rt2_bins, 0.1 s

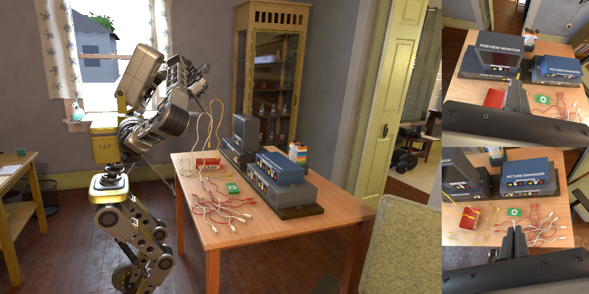R 333 -217 1217, 54 8 -84, 14 -99 0, 3. L 478 94 1225, 69 -12 -71, -17 -99 0, 0. Base. Camera 27 -1261 1409, 33 89 -31, 94 -34 2

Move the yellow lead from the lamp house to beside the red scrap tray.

0 134 120 129 130 123 126 246 134 142 129 127 129 114 255 128 128 128
